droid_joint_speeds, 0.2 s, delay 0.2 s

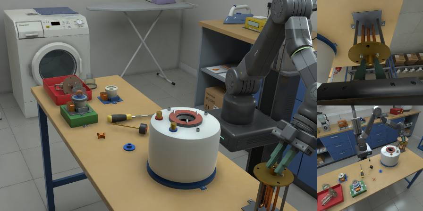R joints -77 43 77 -43 56 95, 363 555 161, 59 6 -80, -10 99 0, 20. Torso joints 374. Camera 1012 1150 698, -40 -82 -42, -91 42 5

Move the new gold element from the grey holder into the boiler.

[-0.01, -0.14, -0.15, 0.12, 0.21, -0.22, 1.00, 0.000]
